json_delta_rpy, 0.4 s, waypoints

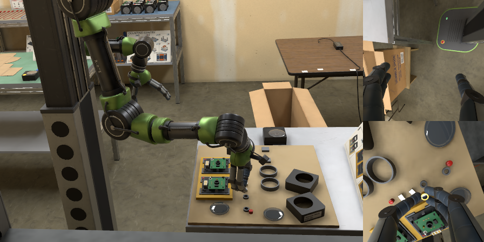R 501 -294 981, 1 0 -100, -43 -90 0, 6, tips 0 -12 145, 12 10 147, -12 11 147. L 137 220 1031, 34 0 -94, -94 0 -34, 126, tips 0 75 145, 12 -74 147, -12 -74 147. Base. Camera 489 -1397 1762, -13 88 -45, 99 11 -6

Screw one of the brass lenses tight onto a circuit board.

{"right": {"position": {"x": -53.7, "y": 21.8, "z": 16.6}, "rotation": {"roll": 0.3, "pitch": 0.2, "yaw": 17.5}, "grip": 0.00, "thumb": {"thumb_x": 0.0, "thumb_y": 8.5, "thumb_z": -3.0}, "index": {"index_x": 0.0, "index_y": -6.0, "index_z": -2.0}, "middle": {"middle_x": 0.0, "middle_y": -7.5, "middle_z": -3.0}}, "left": {"position": {"x": -0.2, "y": 0.0, "z": 0.0}, "rotation": {"roll": 0.0, "pitch": -0.1, "yaw": 0.0}}, "base": {"forward": 0.1, "left": 0.1, "turn_left": 0.0}}
